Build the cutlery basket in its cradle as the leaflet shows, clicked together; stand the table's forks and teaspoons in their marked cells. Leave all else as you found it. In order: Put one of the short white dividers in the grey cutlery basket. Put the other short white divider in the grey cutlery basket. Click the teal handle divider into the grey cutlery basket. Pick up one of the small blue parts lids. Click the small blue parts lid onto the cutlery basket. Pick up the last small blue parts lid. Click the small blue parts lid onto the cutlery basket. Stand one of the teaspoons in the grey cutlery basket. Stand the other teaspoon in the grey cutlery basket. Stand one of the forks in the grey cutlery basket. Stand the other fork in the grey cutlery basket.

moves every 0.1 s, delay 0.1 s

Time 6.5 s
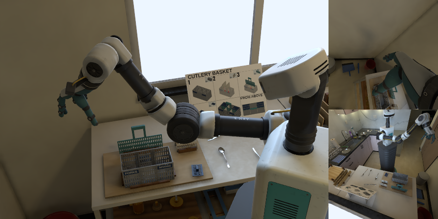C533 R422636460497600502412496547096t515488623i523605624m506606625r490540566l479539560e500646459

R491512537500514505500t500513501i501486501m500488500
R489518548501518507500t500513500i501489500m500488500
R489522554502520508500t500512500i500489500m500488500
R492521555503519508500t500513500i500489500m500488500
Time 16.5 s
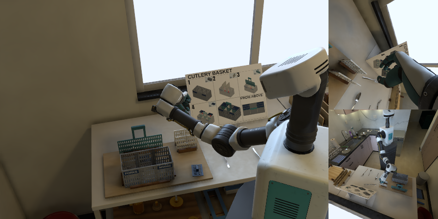C533 R506725586549587508482501598026t515526624i524567625m506567625r490540566l478539560e540702503

R501520498
R501526498
R501525499501500500500
R501526499
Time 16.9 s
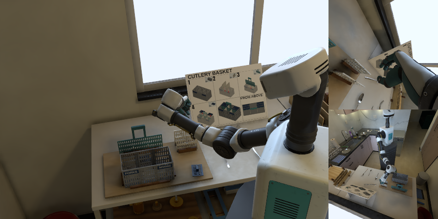C533 R506733586549587508482501598026t515526624i524567625m506567625r490540566l478539560e541704501

R500526498
R500526498
R501526498
R501523498
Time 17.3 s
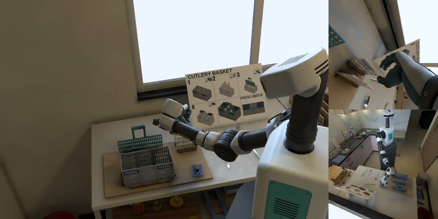C533 R506744586550586508482501598026t515526624i524567625m506567625r490540566l478539560e542706500

R500518498501500500500
R500509499
hold
hold
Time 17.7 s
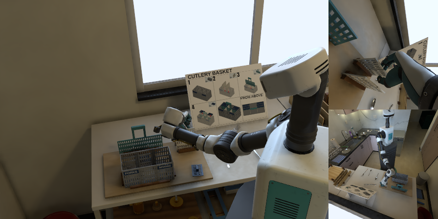C533 R506753586550586509482500598026t515526624i524567625m506567625r490540566l478539560e541707499

hold
Rt500505500i500495500m500495500
hold
Rt500505500i500494500m500495500
Rt500504500i500494500m500495500
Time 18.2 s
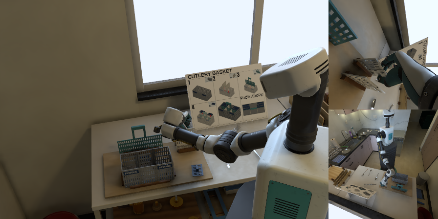C533 R506753586550586509482500598019t515530624i524564626m506563625r490540566l478539560e541707499

Rt500504500i500494500m500495500
Rt500504500i500494500m500495500
Rt500504500i500494500m500495500
Rt500504500i500494500m500495500
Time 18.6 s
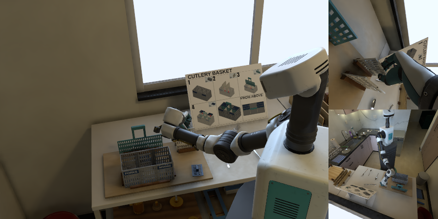C533 R506753586550586509482500598008t515535624i524557626m506558625r490540566l478539560e541707499

Rt500504500i500495500m500495500
Rt500505500i500498499m500496500
Rt500505498i499496498m500498498r500500499l501500499
Rt501511496i498494497m500496497r500500497l501500497
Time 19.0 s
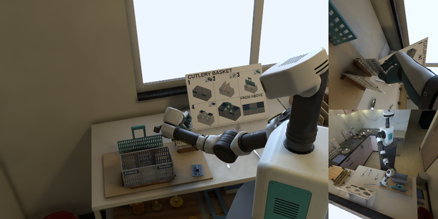C533 R506753586550586509482500598000t515537625i525552626m506553626r490540566l478539560e541707499

Rt502517493i498493497m500495496
Ri498494497m500496498r500500497l501500497
Rt502518493i498493497m499495498r500500497l501500497
Rt502517494
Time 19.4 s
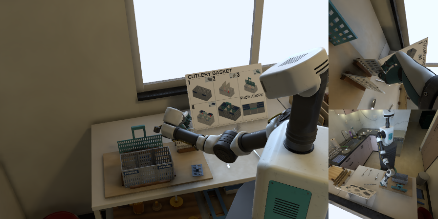C533 R506753586550586509482500598000t515537624i524550626m506551624r490540563l479539557e541707499

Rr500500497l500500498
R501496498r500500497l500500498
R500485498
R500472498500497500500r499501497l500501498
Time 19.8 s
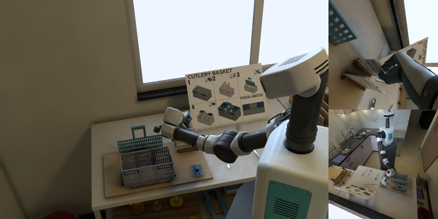C533 R506753586550586509482500598000t515537624i524550625m506550624r491540560l479539554e542707499

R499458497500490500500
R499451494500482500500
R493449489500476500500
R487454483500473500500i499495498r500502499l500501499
